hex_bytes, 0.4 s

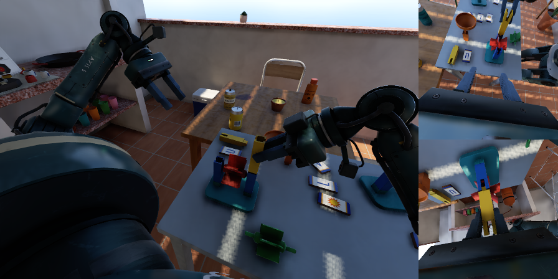R 116 267 289, -67 68 29, -40 0 -92, 25. L -95 209 433, 61 73 -30, -44 0 -90, 53. Base. Head 43 38. Camera 436, 0 62 78, 100 0 0

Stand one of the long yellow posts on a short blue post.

8308028348037F77FDFFF800800800800800800846800800800800800
